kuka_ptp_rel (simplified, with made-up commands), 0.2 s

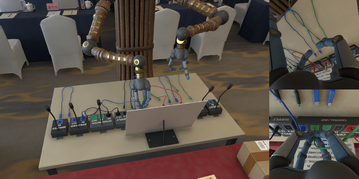R joints 38 51 -85 92 29 -80 7, 797 -131 90, 44 -2 -90, 64 71 30, 7, tips 0 -12 178, 14 0 178, 1 14 178, -13 -1 178. L joints 56 74 -104 124 69 -88 -10, 532 200 164, 0 0 -100, -17 98 0, 23, tips 0 21 163, 144 0 160, 0 -21 163, -140 0 163. Torso joints 384. Base. Camera 1771 -372 965, -79 16 -60, 19 98 0

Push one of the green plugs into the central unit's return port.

R: PTP_REL {A1 -0.11, A2 -0.35, A3 -0.15, A4 -0.56, A5 -0.34, A6 0.54, A7 -0.07}
R: GRIP(0.0)
L: GRIP(23.3)
